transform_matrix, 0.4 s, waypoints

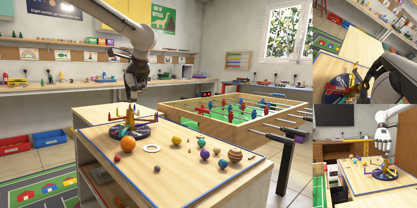R 664 51 930, 0 0 -100, 30 95 0, 8, tips 25 46 154, 25 87 156, 9 64 89, -15 61 80, -31 59 73. Base. Camera 292 -677 1101, 56 80 -21, 82 -57 2
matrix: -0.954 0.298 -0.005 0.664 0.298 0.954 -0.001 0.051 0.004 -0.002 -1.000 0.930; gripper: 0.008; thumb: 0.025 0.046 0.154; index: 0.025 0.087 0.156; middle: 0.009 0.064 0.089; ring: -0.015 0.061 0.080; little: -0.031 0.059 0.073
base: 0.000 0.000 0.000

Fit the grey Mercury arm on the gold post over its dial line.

matrix: -0.954 0.298 -0.023 0.661 0.298 0.954 0.001 0.053 0.022 -0.006 -1.000 0.905; gripper: 0.000; thumb: 0.028 0.066 0.145; index: 0.029 0.068 0.145; ring: -0.015 0.061 0.079; little: -0.030 0.059 0.073
